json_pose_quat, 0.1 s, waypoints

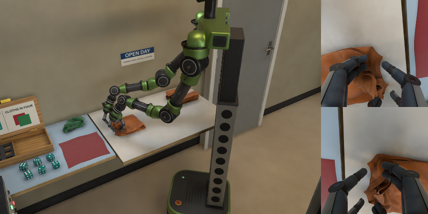R 686 -7 847, 0 -1 -100, -55 -84 1, 33, tips 0 -26 146, 12 24 147, -12 24 147. L 605 78 846, -1 -1 -100, 92 39 -1, 32, tips 0 25 145, 12 -24 147, -12 -24 146. Base. Camera -17 1557 1981, 18 -84 -52, -98 -20 -1
{"right": {"position": [0.686, -0.007, 0.847], "rotation": [0.005, 0.959, -0.284, 0.000], "gripper": 0.033, "thumb": [0.000, -0.026, 0.146], "index": [0.012, 0.024, 0.147], "middle": [-0.012, 0.024, 0.147]}, "left": {"position": [0.605, 0.078, 0.846], "rotation": [0.002, -0.553, -0.833, 0.006], "gripper": 0.032, "thumb": [0.000, 0.025, 0.145], "index": [0.012, -0.024, 0.147], "middle": [-0.012, -0.024, 0.146]}, "base": [0.000, 0.000, 0.000]}

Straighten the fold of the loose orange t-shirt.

{"right": {"position": [0.696, 0.002, 0.875], "rotation": [-0.022, 0.958, -0.285, 0.012]}, "left": {"position": [0.614, 0.089, 0.874], "rotation": [-0.004, -0.553, -0.833, -0.022], "index": [0.012, -0.023, 0.147]}}
